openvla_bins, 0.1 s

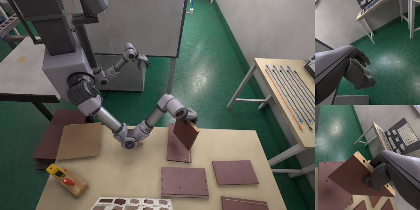R 174 103 949, 8 73 68, 78 -47 41, 11, tips 15 31 124, 21 57 125, 5 57 125, -12 56 121, -30 55 109. L -121 -323 1384, -3 62 79, -94 24 -23, 44, tips 15 -17 124, 23 -76 125, 5 -76 125, -13 -76 122, -34 -77 110. Base. Camera 1855, 3 -61 -79

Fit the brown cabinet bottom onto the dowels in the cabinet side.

126 132 123 129 120 118 0 128 128 128 128 128 128 128 128 128 128 128 128 128 128 128 128 128 128 128 128 128 117 128 128 128 128 128 128 128 128 128 128 128 128 128 128 128 128 128 128
